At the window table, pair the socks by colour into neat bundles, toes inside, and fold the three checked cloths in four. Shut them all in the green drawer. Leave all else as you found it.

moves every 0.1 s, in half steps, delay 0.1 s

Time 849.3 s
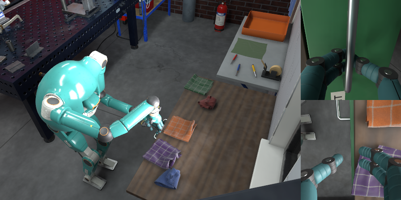C544 R495806499500600500591500458026t500478646i512521647m488521647e432762460 L507852543587521456481598509000t500504642i512498644m488498643e392829604

L486496507
L487496506
L491496504
L495496503
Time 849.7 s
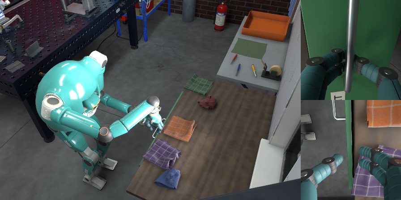C544 R495806498500600500591500458026t500478646i512521647m488521647e432762460 L505852544587521456481598509000t500503642i512498644m488498643e389828605

hold
hold
L489496505
L480496509
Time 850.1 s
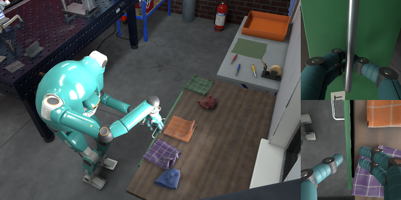C544 R495806498500600500591500458026t500478646i512521647m488521647e432762460 L504851545587521456481598509000t500504642i512498644m488498643e389828606

L467496515
L460496519
L457496521
L457498522m500511495
